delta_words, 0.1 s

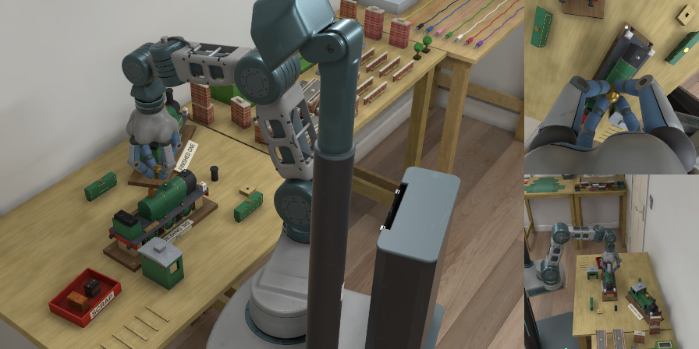R -241 956 1287, 0 100 0, 64 0 -77, 20, tips 0 -18 157, 20 0 157, 0 22 158, -19 0 157. Base. Camera 1121, 0 60 80, 100 1 0

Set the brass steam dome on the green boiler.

R right 13 down 11 near 2 ccw 5 close 15t500511495i485500493m500483492r514500493 B500500500
